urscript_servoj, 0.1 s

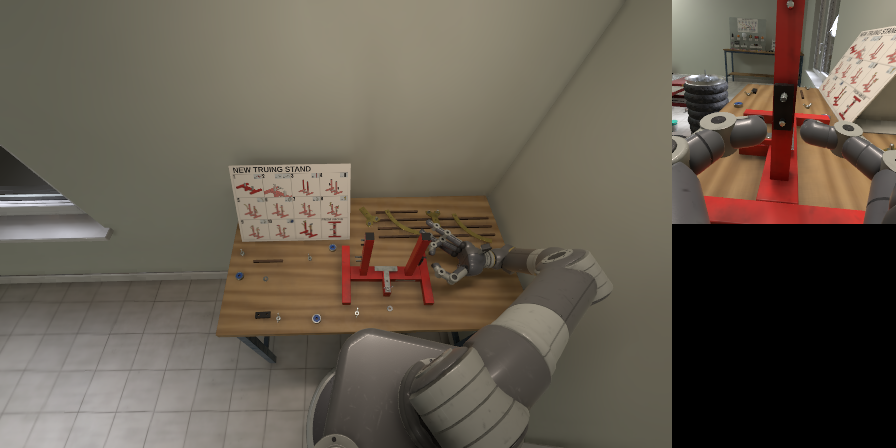R joints 44 97 21 59 -22 137 -113, 490 -42 131, -27 96 11, 96 27 1, 26, tips 0 -26 158, 30 123 159, 0 24 160, -30 122 160. Torso joints 973. Base. Camera 9 171 980, 54 12 -83, 22 -98 0
servoj([0.7624, 1.7011, 0.3665, 1.0233, -0.3840, 2.3863, -1.9639])
rq_move(211)
set_thumb([0.000, -0.026, 0.158])
set_index([0.030, 0.123, 0.159])
set_middle([0.000, 0.024, 0.160])
set_ring([-0.030, 0.122, 0.160])
set_torso([0.973])
set_base([0.000, 0.000, 0.0000])

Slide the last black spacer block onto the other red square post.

servoj([0.7628, 1.7037, 0.3679, 1.0189, -0.3887, 2.3917, -1.9658])
rq_move(210)
set_index([0.030, 0.125, 0.157])
set_middle([0.000, 0.024, 0.159])
set_ring([-0.030, 0.126, 0.156])
